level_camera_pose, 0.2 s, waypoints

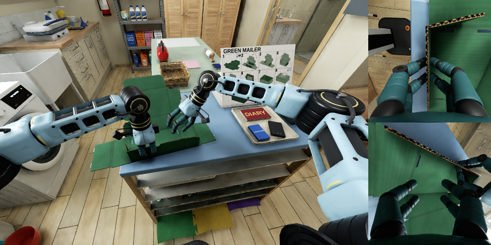R -30 405 396, -53 83 -15, -62 -50 -61, 45, tips 19 -31 131, 19 31 131, -19 31 131, -19 -30 131. L -129 438 296, 3 100 -8, -28 8 96, 0, tips 18 5 130, 19 -7 131, -19 -7 131, -19 5 130. Base. Camera 1355, 0 69 72, 100 0 0
R493601349447583485438450439045t500500500i500500500m500500500r500500500 L468610324503600492472508596000t500500500i500500500m500500500r500500500 B500500500

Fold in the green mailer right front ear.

R493602350447583485438450440046 L468610325503600492472508596000t500476485i500536472m500536472r500466473
